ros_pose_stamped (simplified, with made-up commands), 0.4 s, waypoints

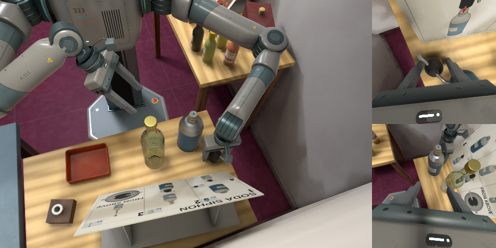R 442 73 277, 19 52 -83, 94 -34 0, 83. L 598 346 13, 0 0 -100, -3 -100 0, 76. Base. Camera 906 79 922, -46 18 -87, 24 97 8
right_pose: {position: {x: 0.4418, y: 0.0727, z: 0.2767}, orientation: {x: -0.784, y: -0.548, z: -0.239, w: 0.167}}
right_gripper: {position: 0.0828}
left_pose: {position: {x: 0.5984, y: 0.3459, z: 0.0135}, orientation: {x: 1.000, y: -0.017, z: -0.001, w: 0.001}}
left_gripper: {position: 0.0759}
base: {forward: 0.0000, left: 0.0000, turn_left: 0.000}

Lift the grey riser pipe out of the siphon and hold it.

right_pose: {position: {x: 0.4582, y: 0.1179, z: 0.2853}, orientation: {x: -0.791, y: -0.553, z: -0.214, w: 0.148}}
right_gripper: {position: 0.0599}
left_pose: {position: {x: 0.5981, y: 0.3442, z: 0.0710}, orientation: {x: 1.000, y: -0.017, z: 0.001, w: 0.000}}
base: {forward: 0.0000, left: 0.0001, turn_left: 0.000}
